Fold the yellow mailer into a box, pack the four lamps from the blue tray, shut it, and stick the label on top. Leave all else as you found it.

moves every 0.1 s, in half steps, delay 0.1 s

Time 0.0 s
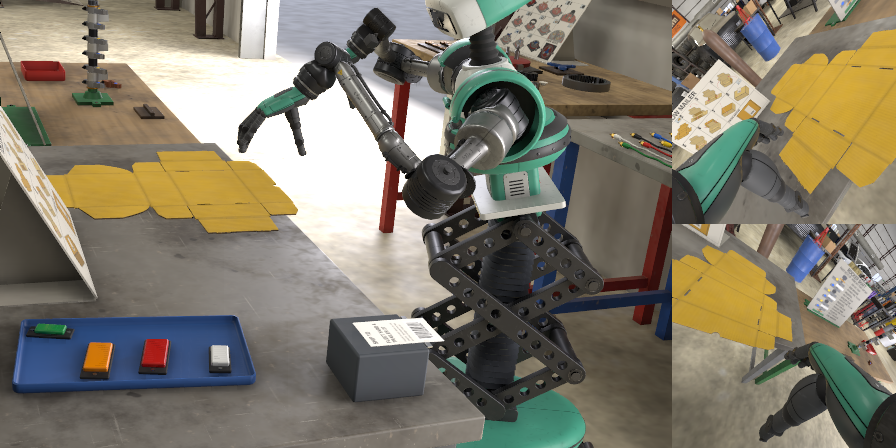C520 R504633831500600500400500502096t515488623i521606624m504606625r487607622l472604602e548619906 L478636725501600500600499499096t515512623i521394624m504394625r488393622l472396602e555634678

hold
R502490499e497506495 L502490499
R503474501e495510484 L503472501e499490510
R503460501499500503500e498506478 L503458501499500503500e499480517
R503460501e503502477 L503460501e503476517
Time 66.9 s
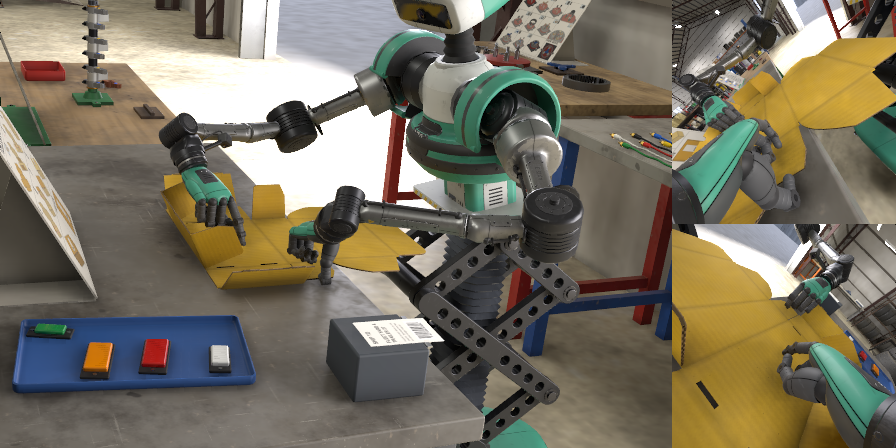C520 R454675698507599492567490427000t533578595i529609622m505540564r490538558l478537555e484638779 L504676662492598517538519410026t516482607i517426608m506456575r490460566l479461560e595627616

L497494502t500497499
Ri496486504 L496486505
Ri496487504 L496482505t501496498
L494480506
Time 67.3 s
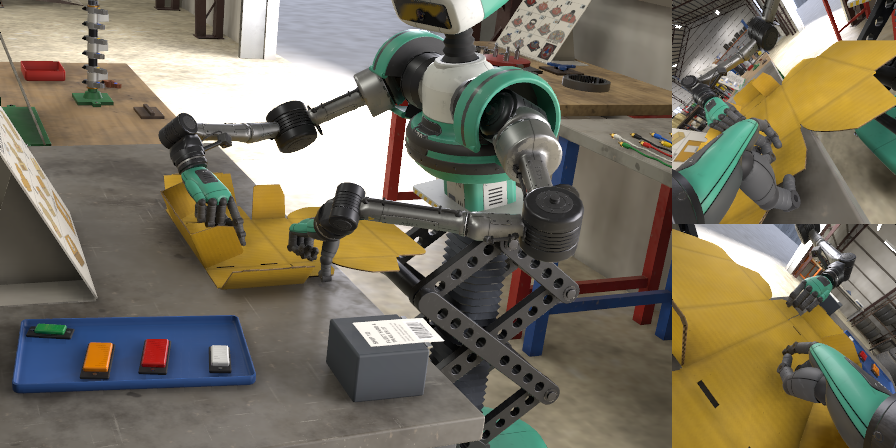C520 R454675698507599492567490427000t533578595i529609622m505540564r490538558l478537555e484638779 L504674662492598517538519410027t516483607i517426608m506456575r490460566l479461560e595626616

Ri497487503 L495478508
Ri497488503 L494476513t501496498
L491474520t501496498
Ri496487504 L489474525t501496498
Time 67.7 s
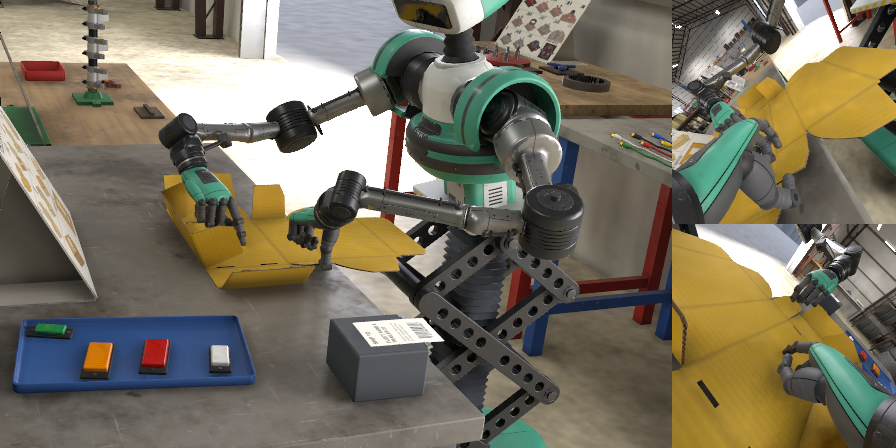C520 R454675698507599493567490427000t533578595i529609621m505540564r490538558l478537555e484638779 L503668663492598517538519410026t517482606i517426608m506456575r490460566l479461560e594626615

L487480529
L485486533t501496498
L484494535
L481504546507502500500t501498499
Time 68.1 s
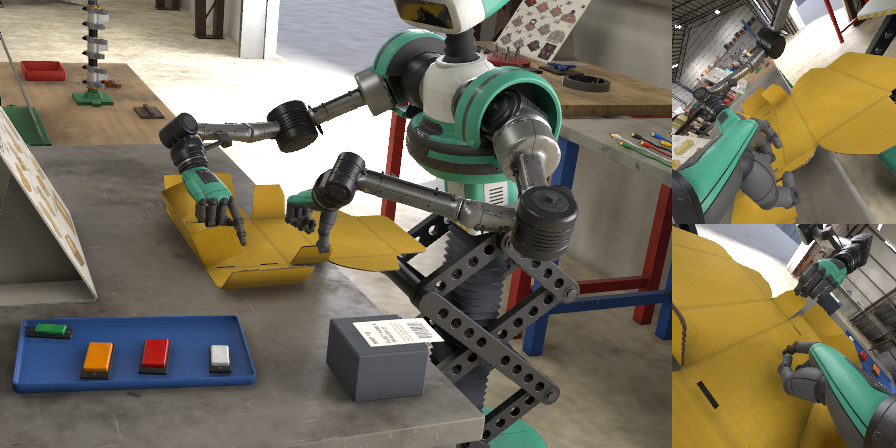C520 R454675698507600493567490427000t533578595i528609622m505540564r490538558l478537555e484638779 L501662668492598516538518410022t518478604i517426608m506456575r490460566l479461560e590627615

Ri497488503 L474512562514502503500
L467524573519500505500t502502502
L465538574525500506500t503506504
Ri498488504 L466538564529500510500t502507504
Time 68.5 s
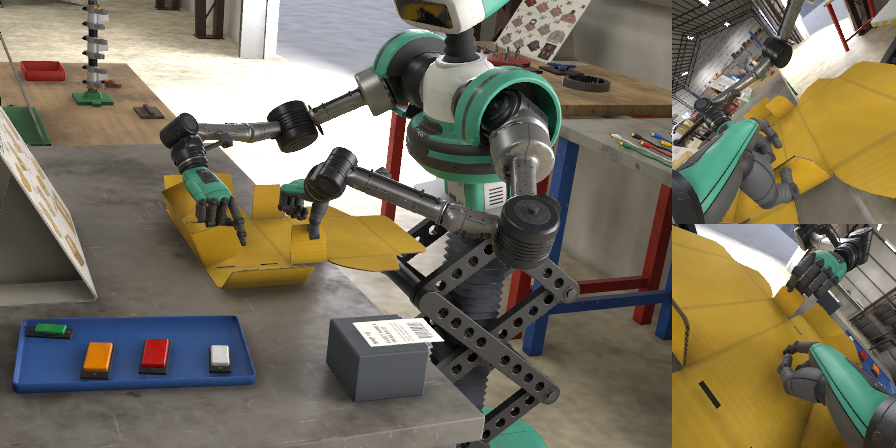C520 R454675698507599492567490427000t533578595i528611620m505540564r490538558l478537555e484638779 L495664683488595528537530412022t519478605i517426608m506456575r490460566l479461560e584635619

L474544550532500514500t500504502
Ri497485505 L484546535525500511500t498503502
L491528517513500506500t498502501e504518511
Lt498501500
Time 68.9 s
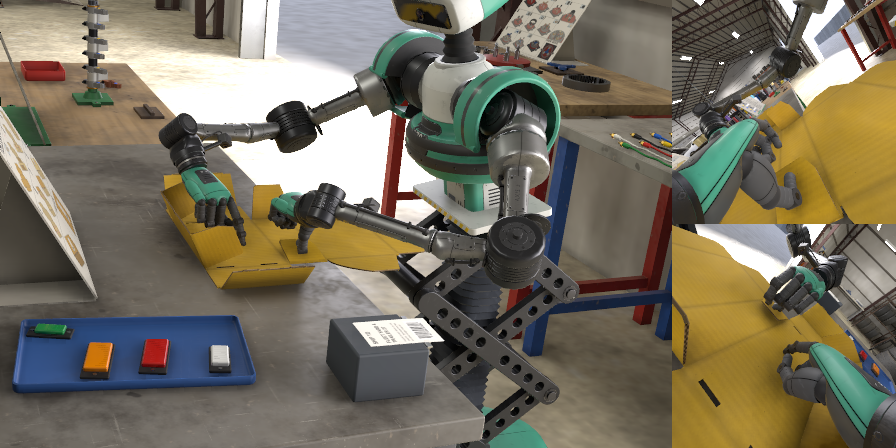C520 R454675698507599493567490427000t533578595i529611621m505540564r490538558l478537555e484638779 L492671692482588543534547418026t518482607i517426608m506456575r490460566l479461560e584644624

hold
Ri497485504
L501490490496500498500t500499500
L506464475484500493500
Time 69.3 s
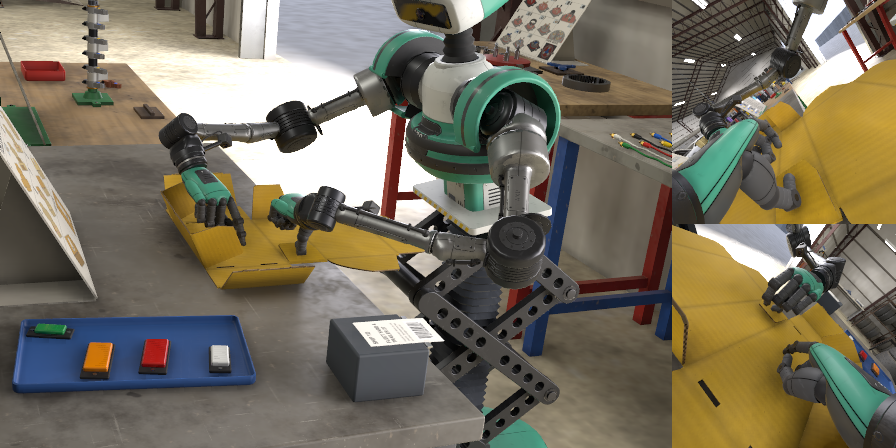C520 R454675698507599493567490427000t533578595i529610621m505540564r490538558l478537555e484638779 L492670691482589542534546418026t517482607i517426608m506456575r490460566l479461560e584642623

Ri497485505 L512444462478500490500t501499500
L517442450475500489500t500499500
L520442444479500489500t499499500
L519436446486500492500
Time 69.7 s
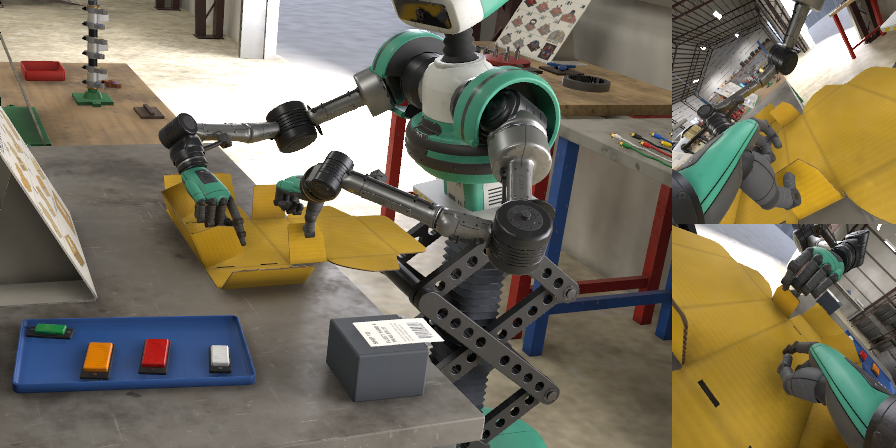C520 R454675698507599493567490427000t533578595i529610621m505540564r490538558l478537555e484638779 L496658681488596526537529412025t518481607i517426608m506456575r490460566l479461560e584632618

L523444456487502494500
L533464469486506492500
Ri496485504 L532484479487506494500
L517496490
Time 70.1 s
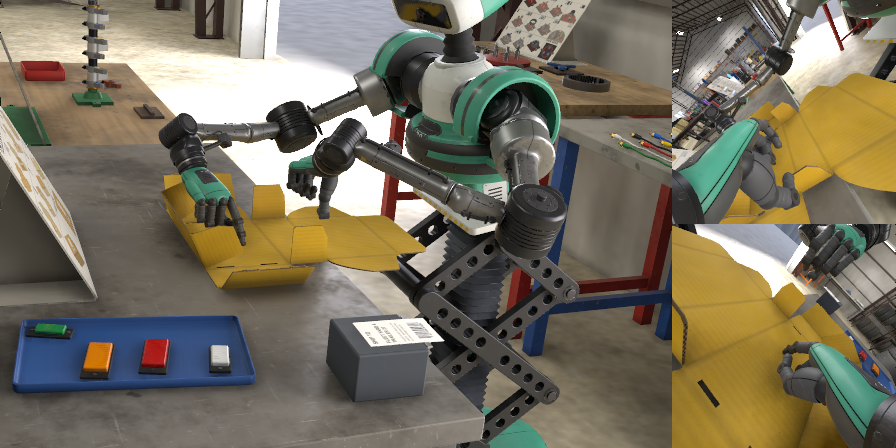C520 R454675698507599492567490427000t533578595i529610621m505540564r490538558l478537555e484638779 L503649674493598517536518408025t517481607i517426608m506456575r490460566l479461560e588625615

L501500495499502498500
hold
hold
hold
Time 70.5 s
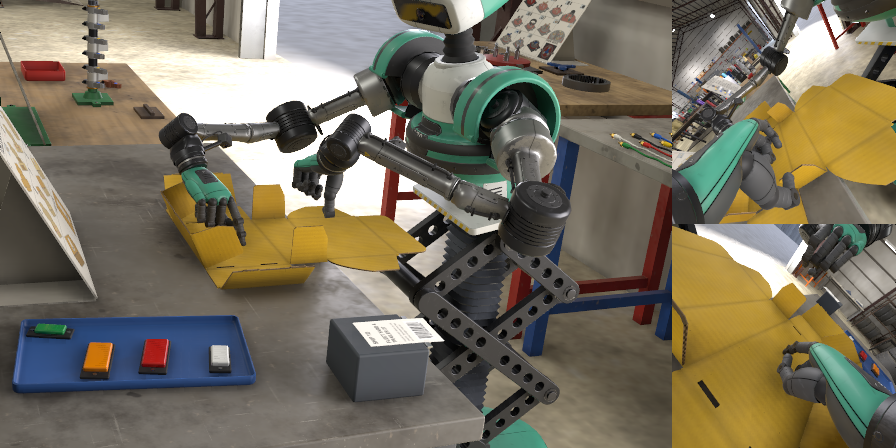C520 R454675698507599492567490427000t533578595i529610621m505540564r490538558l478537555e484638779 L503649674493598516535518408025t517481607i517426608m506456575r490460566l479461560e588625615

hold
Ri497485504 L497504495
hold
hold
L498502497
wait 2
Lt500501503i499497505m500500503
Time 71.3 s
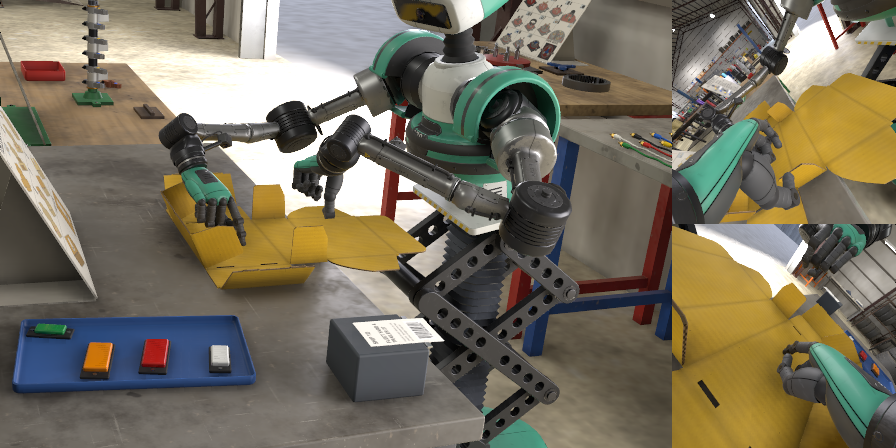C520 R454675698507599492567490427000t533578595i529610621m505540564r490538558l478537555e484638779 L503649673493598516535518408025t517481607i517426608m506456575r490460566l479461560e588625615

Lt501508512i500488514m499497520
Lt502519516i503477516m499475541
Lt499527513i505477511m500451545
Lt500523505i505485504m501443529
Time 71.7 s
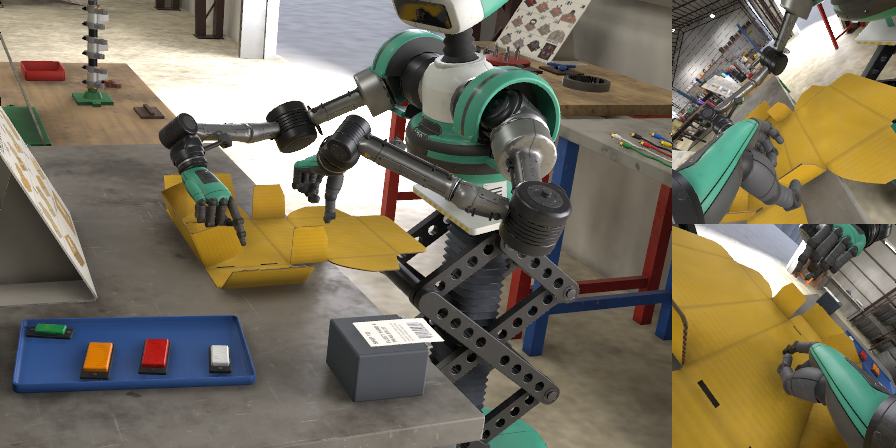C520 R454675698507599492567490427000t533578595i529610621m505540564r490538558l478537555e484638779 L503649673493598516535518408065t518499623i519402625m505435616r490460566l479461560e588625615

Lt498512500i505492499m501464509
Lt498505499m501481500
hold
hold
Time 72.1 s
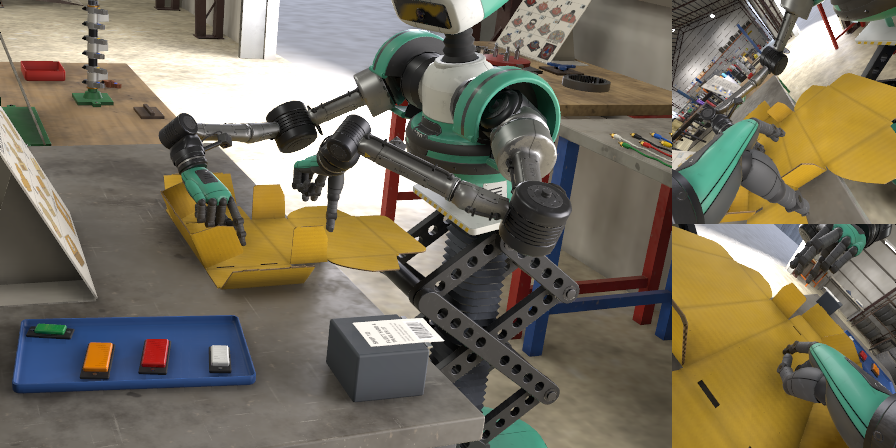C520 R454675698507599492567490427000t533578595i529610621m505540564r490538558l478537555e484638779 L503649673493598516535518408096t516512623i523398625m506395625r490460566l479461560e588625615

L496508498t499498501i501500500m500503500
L497512499t500493501i500506500m500509500
L497516499t500489501i500510500m500512500
L497516499t500486501m500512500
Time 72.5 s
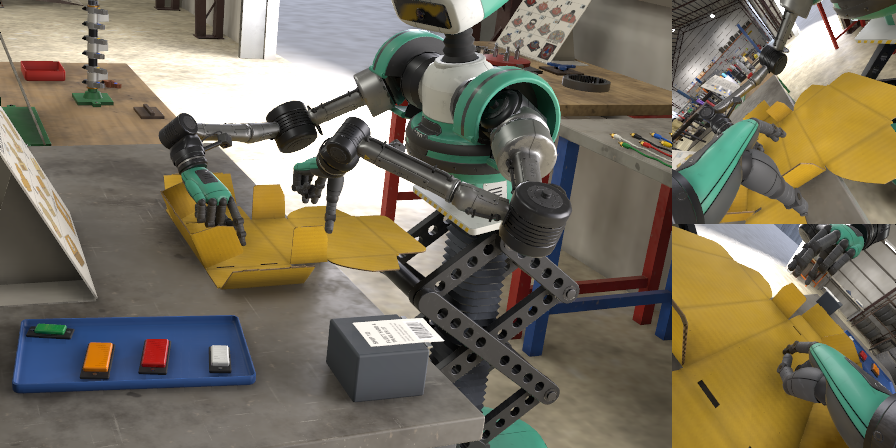C520 R454675698507599492567490427000t533578595i529610621m505540564r490538558l478537555e484638779 L503651673493598516535518408088t515507624i523405626m506402625r490460566l479461560e588625615

L496516498i500509499m500512500
L496514498t500495499i500510500m500512500
L497514499t500497498i500511500m500512500
L496516500t500492499i500512500m500512500
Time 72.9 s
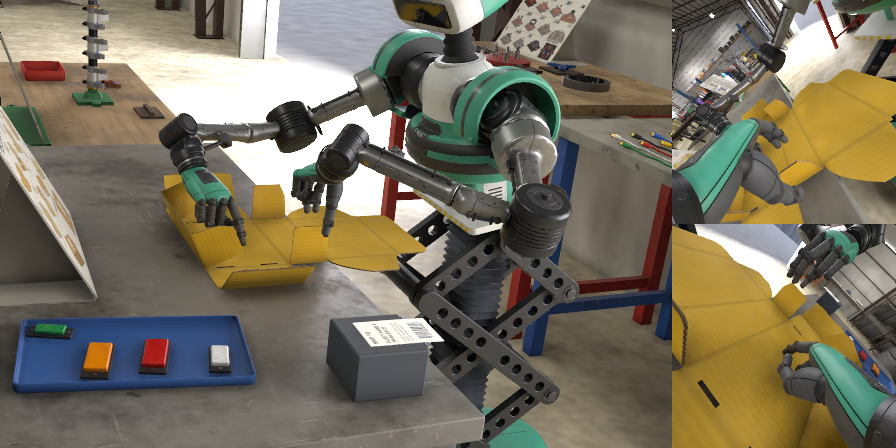C520 R454675698507599492567490427000t533578595i529610621m505540564r490538558l478537555e484638779 L503653674493598516535518408064t515496625i523417626m506418625r490460566l479461560e589626615

Ri497485505 L497516499t500489500i500512500m500512500
L496516498t500488500i500512500m500512500
L496514498t500489500i500512500m500512500
L497514499t500490500i500513500m500512500
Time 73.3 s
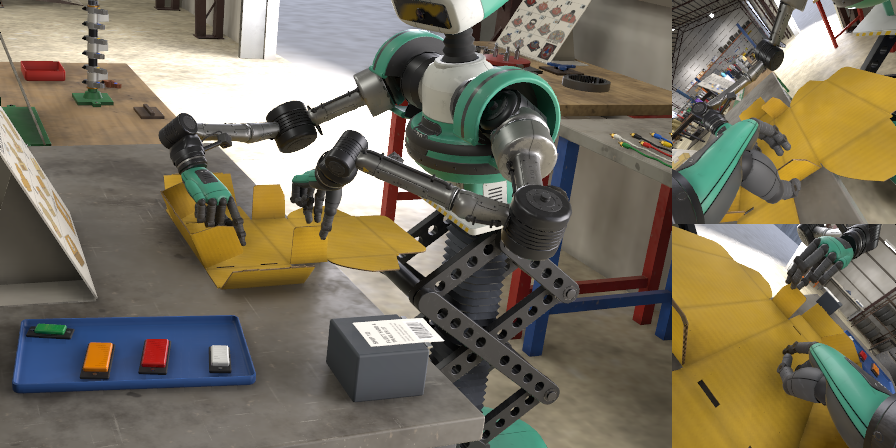C520 R454675698507599492567490427000t533578595i529610622m505540564r490538558l478537555e484638779 L503656674494598516535517408035t515482624i524432626m506433626r490460566l479461560e589627615

Ri497486504 L497514499t500490500i500506500m500505500
L497516499t500489500i500506500m500505500
L497516499t500489500
L497516499t500496499i500505499m500504499l500500499
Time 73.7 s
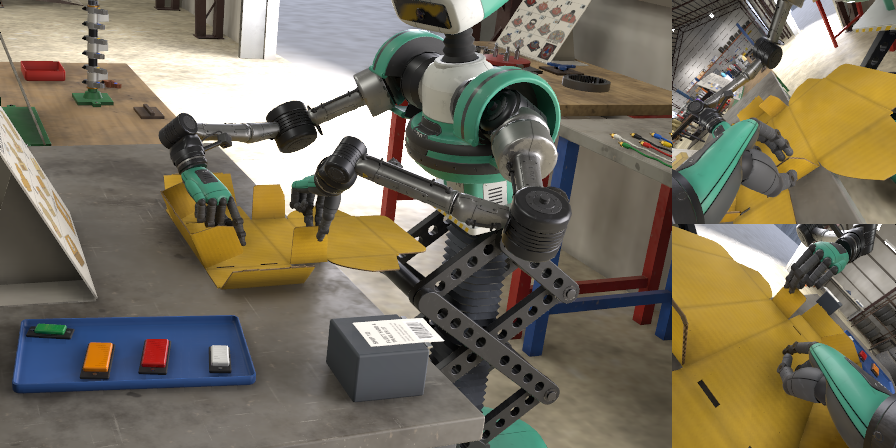C520 R454675698507599492567490427000t533578595i529610622m505540564r490538558l478537555e484638779 L503659674493598516535518408014t515470625i524441626m506440626r490460566l479461560e589628616

L496516498t501486495i499509497m499509496r500500498l500500498
L496514498t500497500i500500499m500501500r499500500l501500500
Lt500492498i499502499m500503499r500500499l500500499
Ri497486503 Lt501488496i499506498m500504498r500500497l500499498
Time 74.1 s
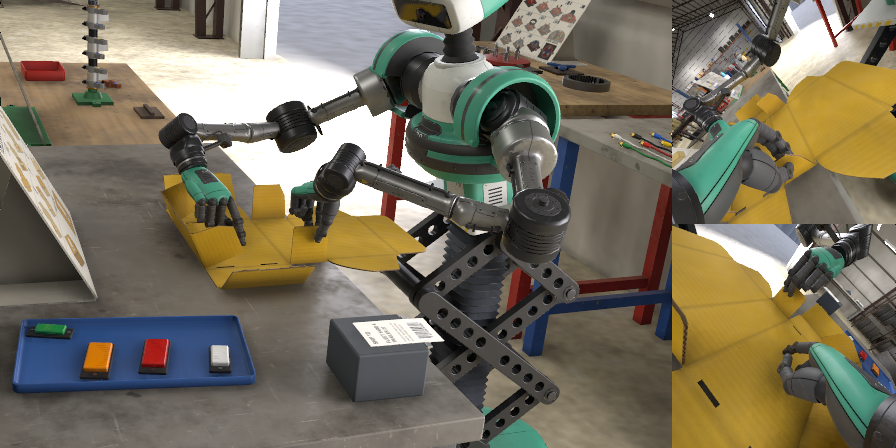C520 R454675698507599492567490427000t533578595i529610622m505540564r490538558l478537555e484638779 L503662674493598516535517408003t515462623i523444624m506445624r490460565l479461559e589628616

Lt502482493i498510497m499509496r500500497l501500497
Lt504473486i497515494m499513493r500500497l501499497
Lt504470484i497516493m499514492r500500497
Ri496484504 L496502498t504469483i497517492m499515492l500500498
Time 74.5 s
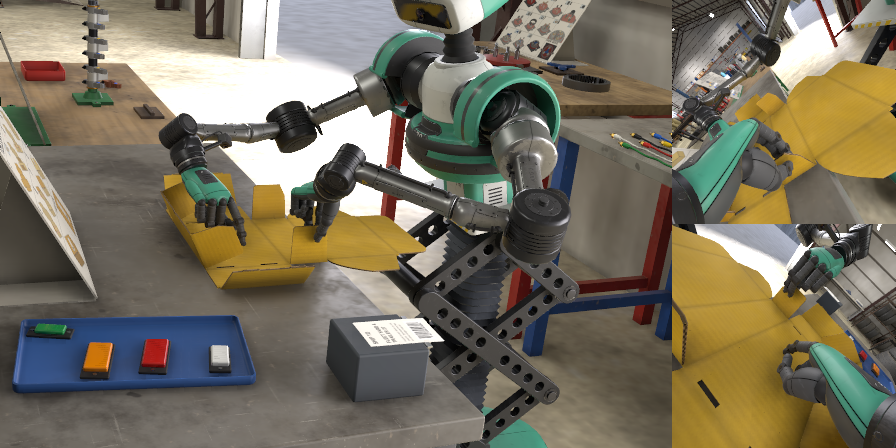C520 R454675698507599493567490427000t533578595i529610621m505540564r490538558l478537555e484638779 L503662674493598516535518408000t516459622i523447624m506447623r490460562l479460555e589628616

Lr500500497l500500498
Ri496484505 Li494517492m497515492l500500498
Lr500499497l500499498
Ri496484505
L487494494
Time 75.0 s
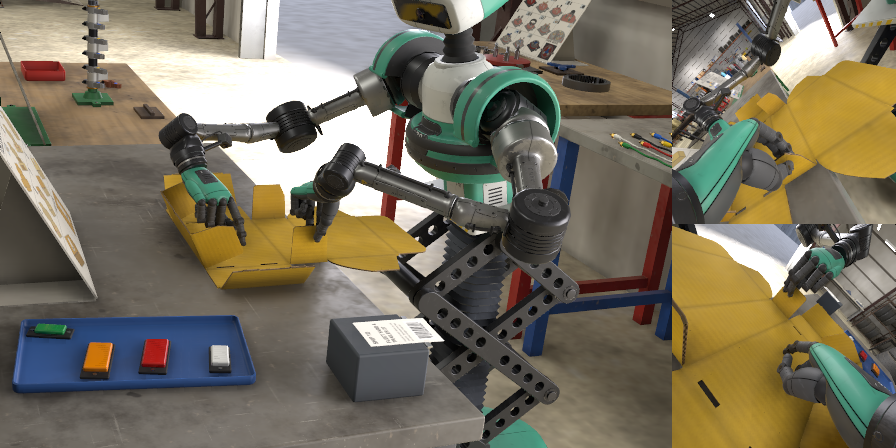C520 R454675698507599493567490427000t533578595i529610621m505540564r490538558l478537555e484638779 L503662675493598516535518408000t516459622i525448624m507448624r490460558l479459552e589628616

L474486488t504468482r500499499l500499499e477502500
L463484485
L460486484
Ri498484505 L459488483i495518491m497515490r499499499
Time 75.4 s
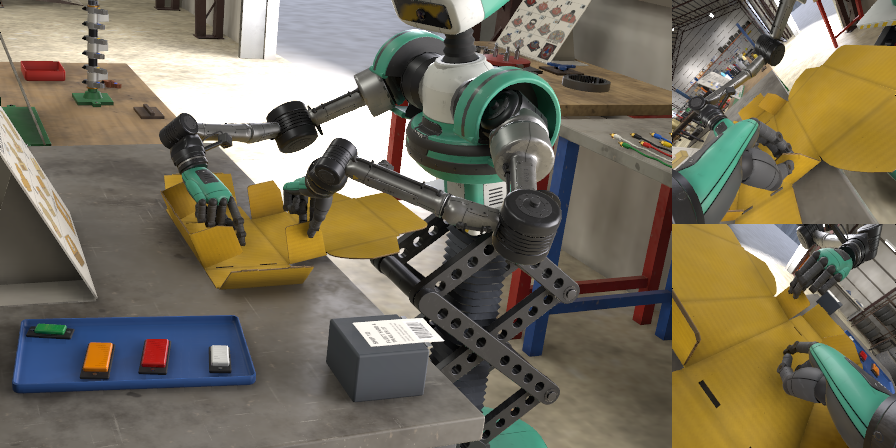C520 R454675698507599492567490427000t533578595i526610621m505540564r490538558l478537555e484638779 L498659673494598517535517408000t517459622i525447625m507447625r490459557l478458552e584630617

L456490482
L454496481
Ri500485505 L454502481t502470484i498519491m496517489r500499499l500500499
Ri501485504 L455508480
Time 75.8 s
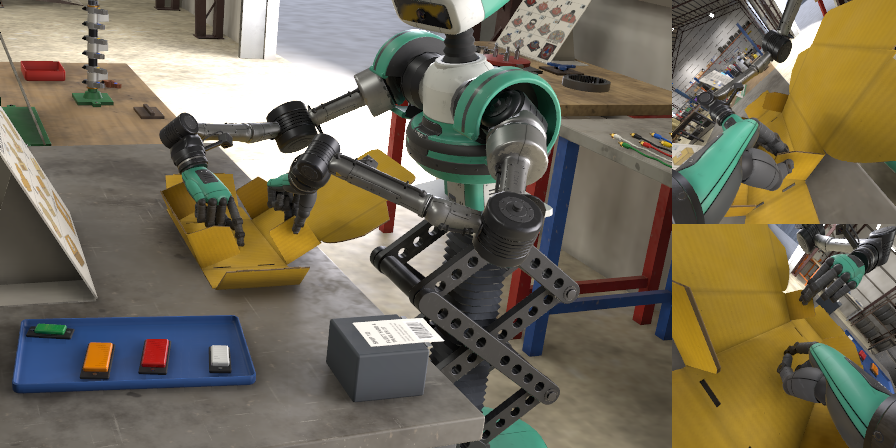C520 R454675698506600492567490426000t533578595i526610622m505540564r490538558l478537555e484638779 L491657670494598517534518408000t518458622i521447625m508446625r490458556l478458551e576632618

L456516482
L458522481t501472485m496519488
Ri502485504 L461528481
L464532482
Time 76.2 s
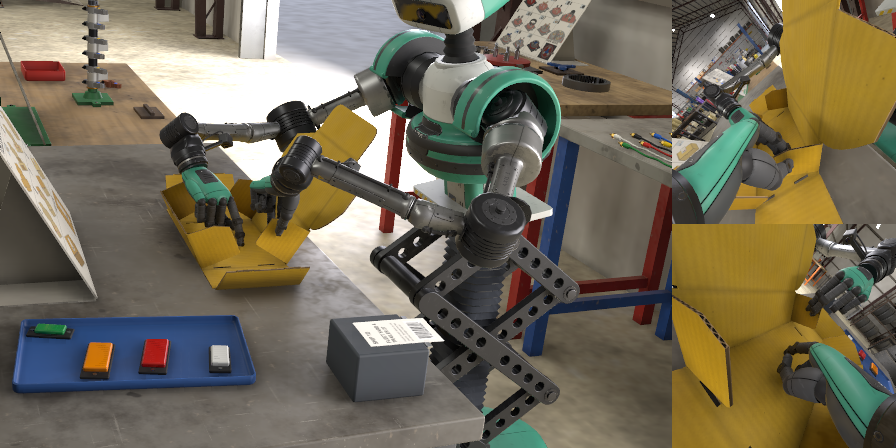C520 R454675698506599492567490426000t533578595i526610621m505540564r490538558l478537555e484638779 L483659667494598517534518408000t517457621i524446625m508445626r490457555l478458551e570634620

Ri503485504 L467534485
L478528490m497520486
Ri503484504 L490520495
hold
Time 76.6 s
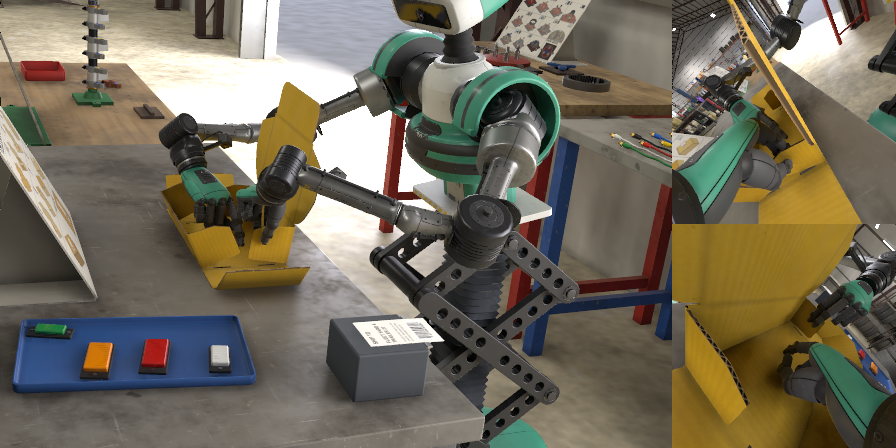C520 R453675698506599492566490426000t533578595i528611621m505540564r490538558l478537555e484638779 L479662665494598517535518408000t516457621i524446625m507445626r490457555l478458551e567635622

hold
hold
L496516498t504474486m498521486
L498522497
L499526498
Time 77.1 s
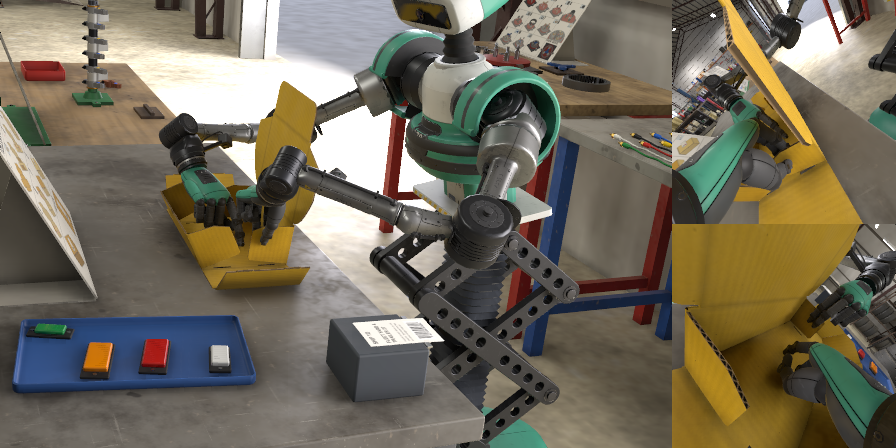C520 R453675698506599492566490426000t533578595i528610621m505540564r490538558l478537555e484638779 L479663665493598517535518408000t515457621i524447625m506445626r490457555l478458551e568635622

Ri503483505 L499528498
L500524500499500498500
hold
hold
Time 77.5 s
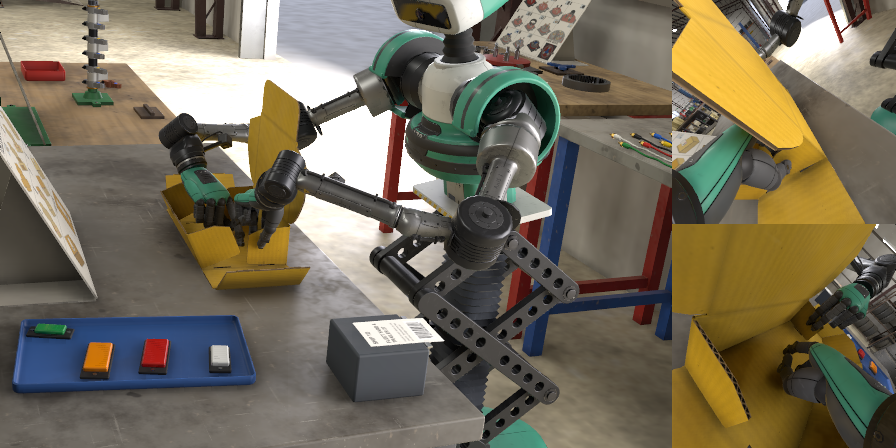C520 R453675698507599492566490426000t533578595i529611621m505540564r490538558l478537555e484638779 L478664665493598517535518408000t514457621i524447625m505445626r490457555l478458551e568636622

L504522500
L504524500
Ri502483504 Lt506471484i496518491m499518489
hold
